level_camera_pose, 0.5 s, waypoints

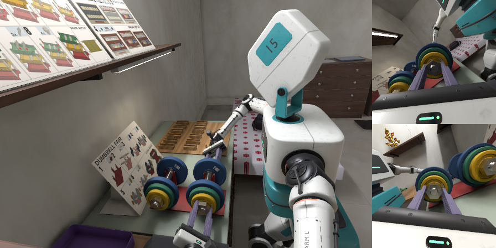R 62 596 863, -23 0 -97, -82 54 19, 51. L 2 594 594, 22 1 97, 82 54 -19, 44. Base. Camera 695, -4 40 92, 99 10 0
R516649466477500403418554519051 L500649399522501597582554481044 B500500500

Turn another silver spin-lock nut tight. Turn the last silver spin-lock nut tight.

R516649466477500403403502523066 L500648398522501597597501478057
